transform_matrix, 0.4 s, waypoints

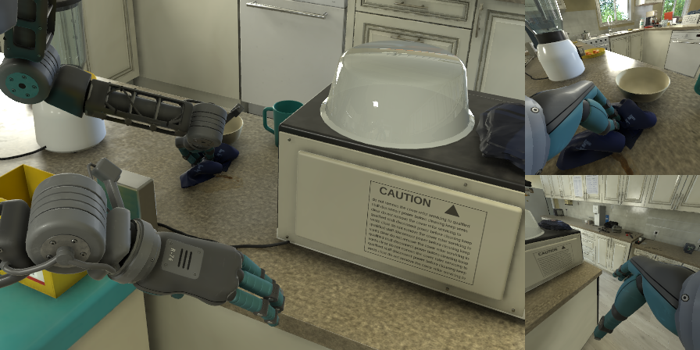R 559 -49 1182, -6 49 -87, 95 30 11, 96, tips 15 -12 123, 21 106 124, 4 106 125, -13 107 122. L 100 583 933, 4 45 -89, 97 -23 -7, 0, tips 14 -39 125, 22 -50 126, 3 -49 126, -11 -41 118. Camera 903 -564 1699, -43 75 -50, 87 50 0
right matrix: -0.314 0.948 -0.058 0.559 0.820 0.302 0.486 -0.049 0.478 0.105 -0.872 1.182; gripper: 0.096; thumb: 0.015 -0.012 0.123; index: 0.021 0.106 0.124; middle: 0.004 0.106 0.125; ring: -0.013 0.107 0.122
left matrix: 0.239 0.970 0.040 0.100 0.865 -0.231 0.445 0.583 0.442 -0.071 -0.894 0.933; gripper: 0.000; thumb: 0.014 -0.039 0.125; index: 0.022 -0.050 0.126; middle: 0.003 -0.049 0.126; ring: -0.011 -0.041 0.118

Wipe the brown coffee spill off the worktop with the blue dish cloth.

left matrix: 0.308 0.949 0.065 0.155 0.844 -0.304 0.442 0.571 0.439 -0.081 -0.895 0.929; thumb: 0.021 -0.082 0.099; index: 0.017 -0.023 0.111; middle: 0.006 -0.034 0.117; ring: -0.011 -0.043 0.118
